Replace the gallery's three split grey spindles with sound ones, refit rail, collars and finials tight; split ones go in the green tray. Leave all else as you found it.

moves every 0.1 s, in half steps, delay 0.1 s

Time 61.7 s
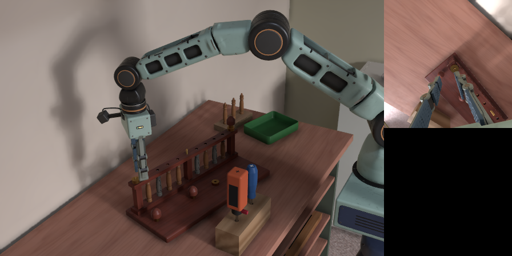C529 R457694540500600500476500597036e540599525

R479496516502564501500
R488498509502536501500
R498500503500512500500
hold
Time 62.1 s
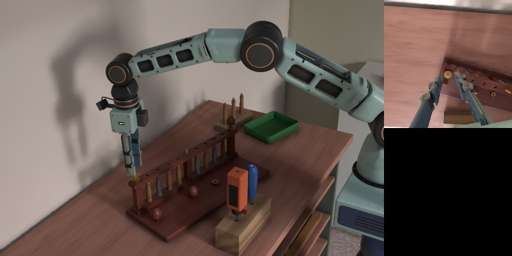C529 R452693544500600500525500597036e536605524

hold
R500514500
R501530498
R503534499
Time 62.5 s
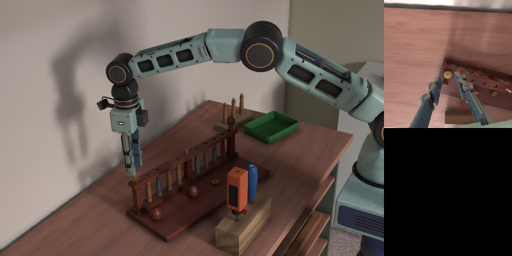C529 R452694544500600500525500597036e536605524

R501526498
R501522498
R500520500
R500512500
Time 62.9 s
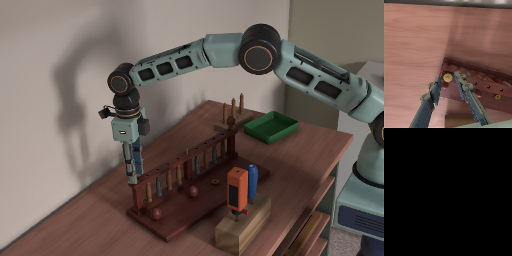C529 R453700544500600500525500597036e535606524

hold
hold
R500500500500500500476
hold
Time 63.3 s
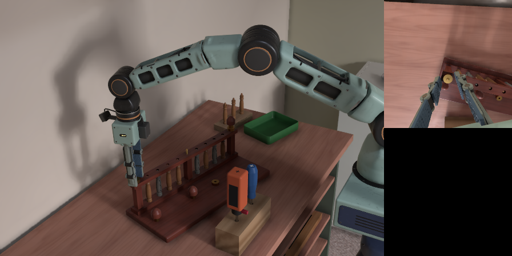C529 R453702544500600500525500597036e535607524

hold
hold
hold
hold
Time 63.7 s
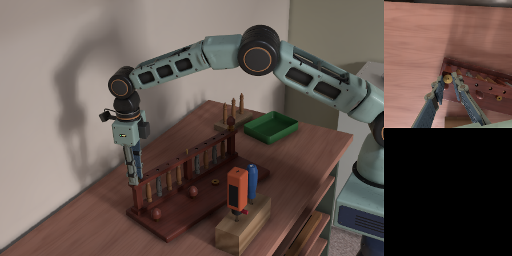C529 R453702544500600500525500597022e535607524

hold
hold
R500472500
R506452501500506500500
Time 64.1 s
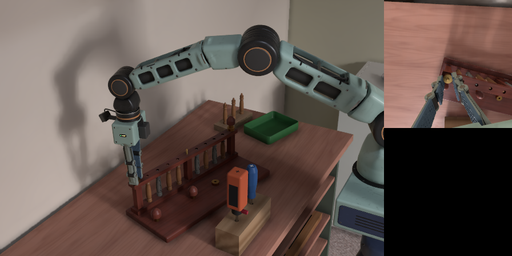C529 R453702544500600500525500597021e535607524

R533468503500534500500
R563502502500564500500
R581538503501580498500
R586562504501584498500e524466467
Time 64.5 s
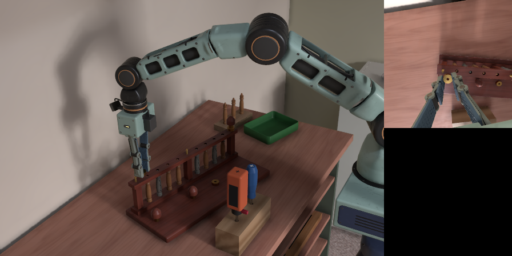C529 R460697544500600500549500587021e540598522

R576576505501576498500
R561576506501562498500
R540574503500540500500
R521566500500520500500
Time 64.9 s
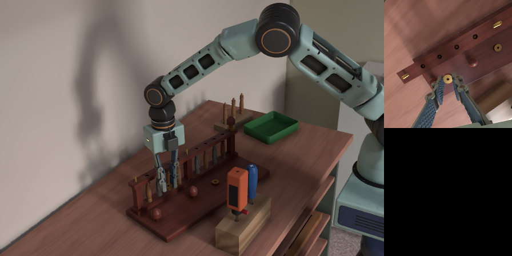C529 R476712545500600500588500547021e544593517

R509556501
R502544501
R500532500500500500500
R498524499500500500516
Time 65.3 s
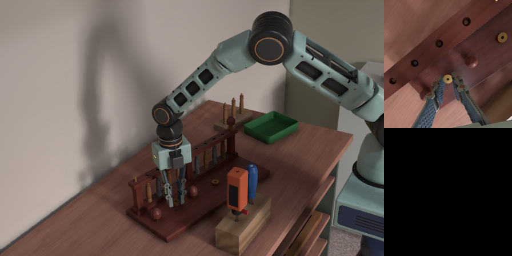C529 R479725546500600500592500539021e540598517

R501514498
hold
R500498500
hold
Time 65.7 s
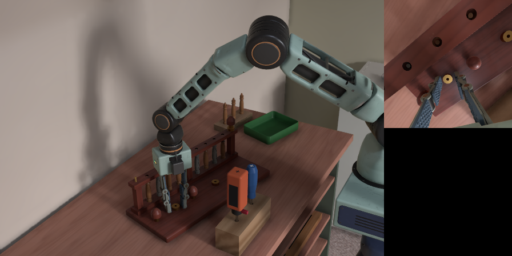C529 R479728545500600500592500539037e539600517

hold
hold
R500476500
R500450500
R502430501500502500500
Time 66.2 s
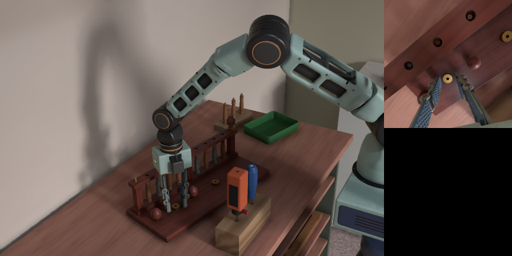C529 R479726546500600500592500539037e540599517

R505422507500504500500
R515420522500510500500
R526428538498520499503
R540444563498530499500
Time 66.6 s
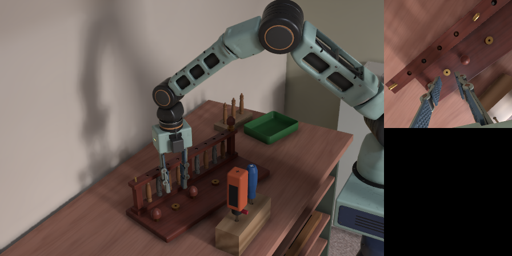C529 R481709547500600500594500535037e547590517

R550460580501538498500
R557470589501544498500
R555474588500546500500
R557474589500544500500e515490522
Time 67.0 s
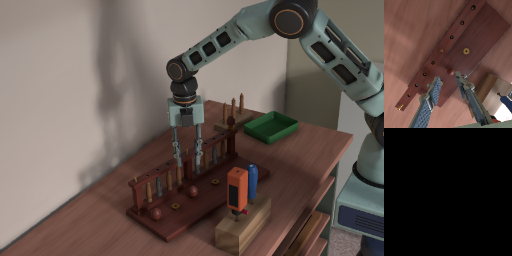C529 R491699564500600500600500508040e553584521

R558474587501542498500
R558474587501544498500
R556474586500544500500
R555474588500544500500
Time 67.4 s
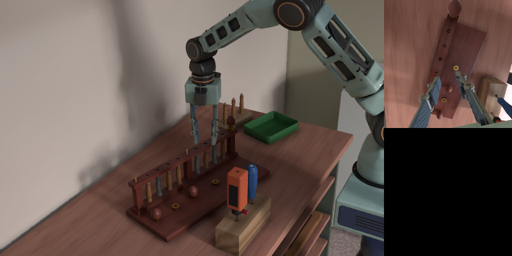C529 R504694583500600500597500475040e557581527

R557474589501544498500
R555474588501544498500
R552474581500540500500
R544480567500532500500
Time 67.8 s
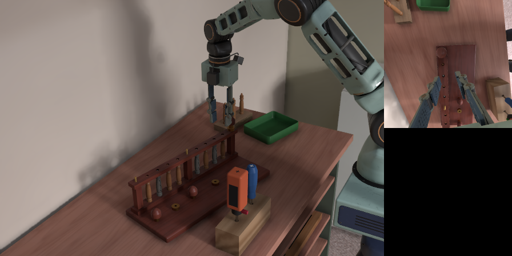C529 R516688603500600500583500444040e559581535

R532486549501524498500
R515494525501514498500
R505498507
hold
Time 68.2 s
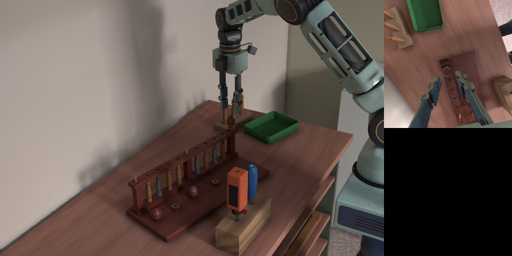C529 R523684614500600499570500429040e559583540

hold
R499506502500522500500
R499514502500548500500
R499520502500570500500
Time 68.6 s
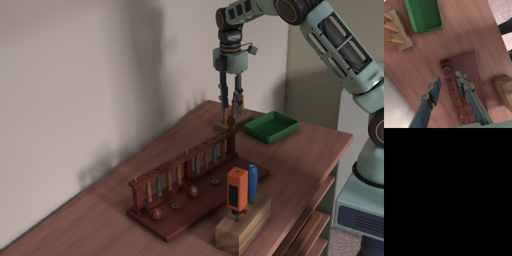C529 R523685614500600500565500424040e558583540

R501524503500584500500e470522487
R501526503500590500500
R499526502501592498500
R500526500501594498500
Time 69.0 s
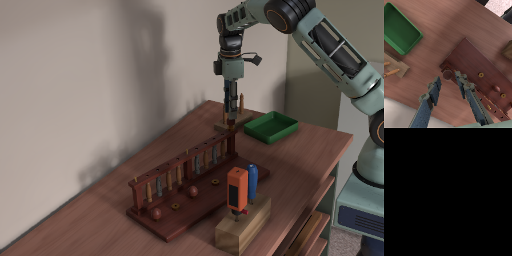C529 R523690614499600499512499401040e553588538

R500526500500592500500
R502524501500586500500
R502522501501574498500
R500522500501550498500
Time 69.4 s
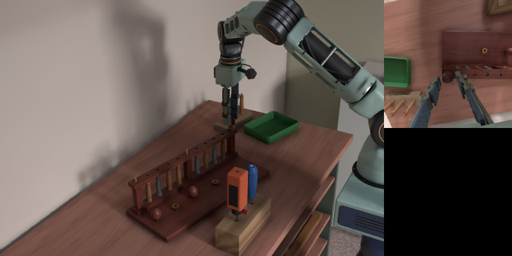C529 R523695614499600499445499416040e546594536

R500520500500524500477
R500512500
hold
R500500500502500501500
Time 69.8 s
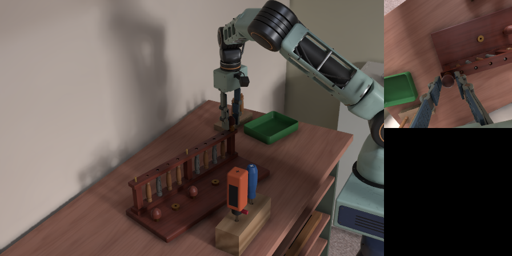C529 R523699614500600500427500432032e544597536

hold
R500500500500500500500
hold
hold
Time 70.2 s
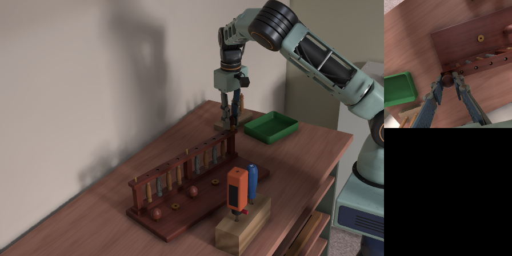C529 R523699614499600500427500432026e544596535

R500504500
R500510500500492500500
R500510500500454500500
R500510500500412500500e514488513
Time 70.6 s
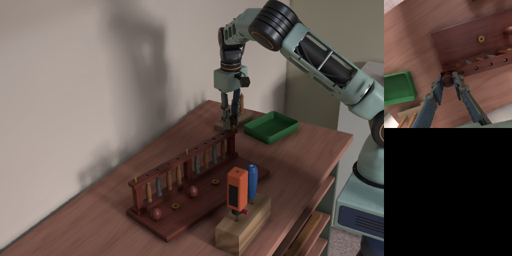C529 R523699614499600500431500427026e544596536

R500510500500392500500
R500510500500386500500
R500510500500388500500
R500510500500390500500
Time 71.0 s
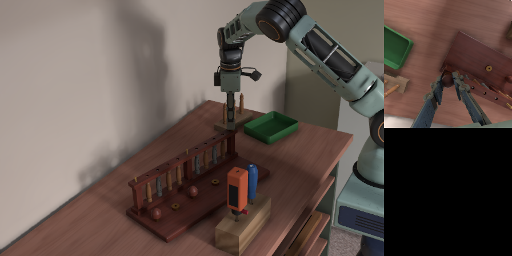C529 R523699614500600500504500400025e548592539

R500510500500390500500
R500510500500388500500
R500508500497388501500
R500508500497388501500
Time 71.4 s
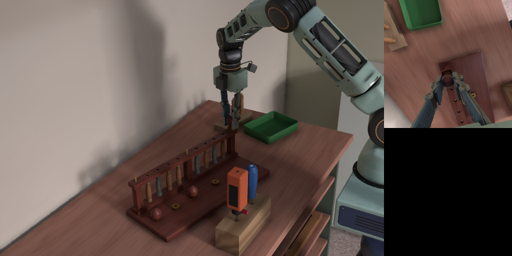C529 R523699614500600500577500436025e554588543

R499506502500388500500
R499506502500388500500e519492518
R499504502500388500500
R497504501500386500500
